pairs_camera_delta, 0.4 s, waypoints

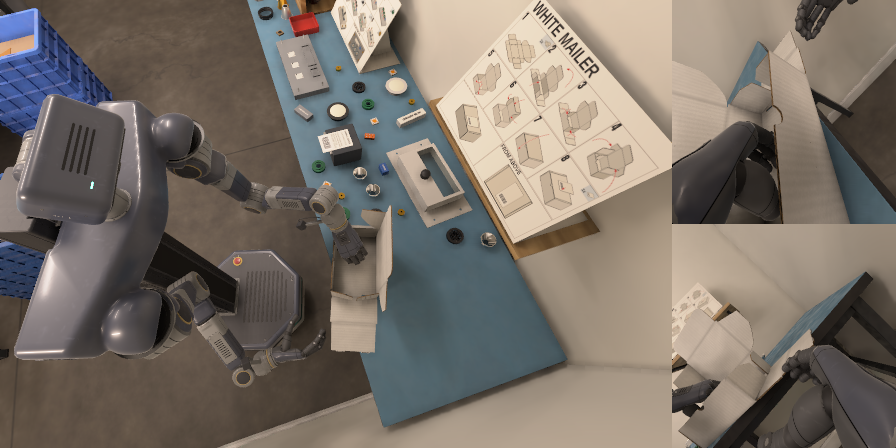R -87 317 977, 46 -83 30, 87 37 -32, 83, tips 15 -2 124, 21 96 126, 4 96 125, -12 96 122, -27 95 107. L 53 90 1047, 32 25 91, -29 -89 34, 31, tips 15 -24 124, 21 -70 125, 4 -70 125, -12 -71 122, -27 -73 109. Base. Camera 1824, -2 -38 -93

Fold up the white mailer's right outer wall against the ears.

R: position x=+21 y=+14 z=+14 rotation rx=+10.6 ry=-6.0 rz=+9.1 grip=-1 thumb thumb_x=+0 thumb_y=+0 thumb_z=+0 index index_x=+0 index_y=+0 index_z=+0 middle middle_x=+0 middle_y=-1 middle_z=+0 ring ring_x=+0 ring_y=+0 ring_z=+0 little little_x=+0 little_y=+2 little_z=-1 | L: position x=-1 y=+4 z=+10 rotation rx=+1.4 ry=-0.9 rz=+0.1 grip=+6 thumb thumb_x=-1 thumb_y=+0 thumb_z=+0 index index_x=+2 index_y=-11 index_z=+2 middle middle_x=+0 middle_y=-1 middle_z=+0 ring ring_x=+0 ring_y=+0 ring_z=+0 little little_x=+0 little_y=+0 little_z=+0 | base forward=+0 left=+0 turn_left=+0.0
